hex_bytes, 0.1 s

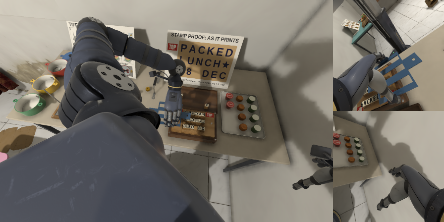R 420 439 40, 0 100 0, 83 0 56, 96, tips 15 -12 123, 21 106 124, 4 106 125, -13 107 122, -28 104 102. L 13 592 332, 0 100 1, 14 -1 99, 96, tips 15 20 118, 21 -117 117, 4 -118 117, -12 -115 117, -28 -112 97. Base. Head 56 60. Camera 700, 0 87 50, 100 0 0

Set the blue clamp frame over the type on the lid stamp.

8008008008008008000008008008008008008008008008008008008008008008006AD7F6812800800800000800800800800800800800800800800800800800800800800800800800800
